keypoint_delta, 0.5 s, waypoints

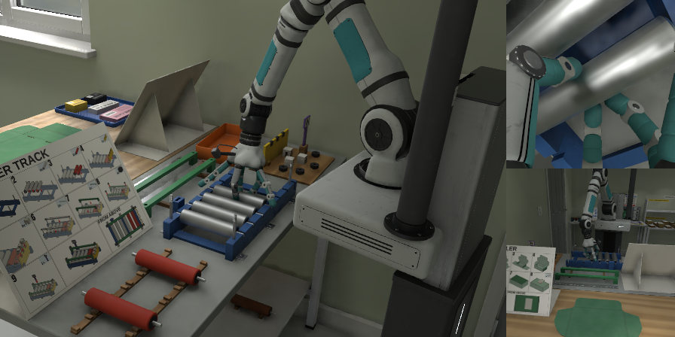R 15 705 1337, -10 97 -20, 42 22 88, 33, tips 0 -26 146, 109 -35 133, 10 21 145, -12 21 145, -111 -36 130. Base. Camera 756, 3 42 91, 100 -7 0

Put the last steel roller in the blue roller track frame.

R500494500497498494502501505t500497500i501500500m503503500r497503500l500500500
